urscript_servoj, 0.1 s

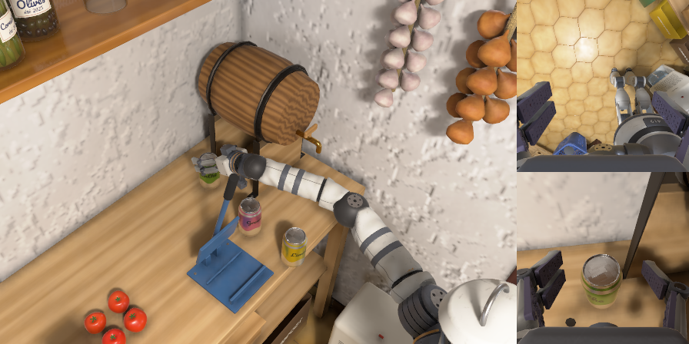R joints 131 71 68 46 -122 -42 44, 501 -791 134, 52 -71 -47, -80 -60 0, 100. L joints 170 38 69 84 -45 -113 47, 344 221 288, 0 0 -100, 0 -100 0, 120. Torso joints 396. Camera 462 246 1137, -7 -69 -72, -100 8 2
servoj([2.2933, 1.2331, 1.1804, 0.8033, -2.1225, -0.7295, 0.7673]) # right
rq_move(43) # right
servoj([2.9624, 0.6690, 1.2048, 1.4701, -0.7908, -1.9759, 0.8121]) # left
rq_move(0) # left
set_torso([0.396])

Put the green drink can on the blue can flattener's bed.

servoj([2.2009, 1.2217, 1.1473, 0.7711, -2.1091, -0.6357, 0.8370]) # right
